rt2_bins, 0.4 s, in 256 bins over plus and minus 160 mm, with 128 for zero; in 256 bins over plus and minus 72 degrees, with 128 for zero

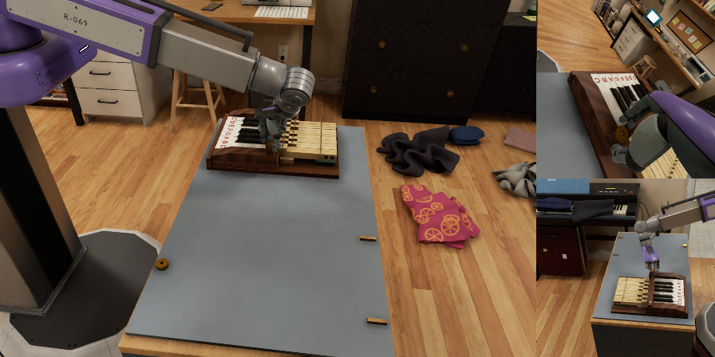R 600 121 101, 2 -1 -100, -52 86 -1, 36, tips 15 22 122, 24 73 123, 6 73 123, -9 32 79, -18 32 70. Base. Camera 699 -758 663, -9 79 -61, 99 12 0

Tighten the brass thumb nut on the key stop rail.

0 128 128 128 128 129 205 157 128 128 128 128 128 128 128 128 128 128 128 128 128 128 128 128 128 128
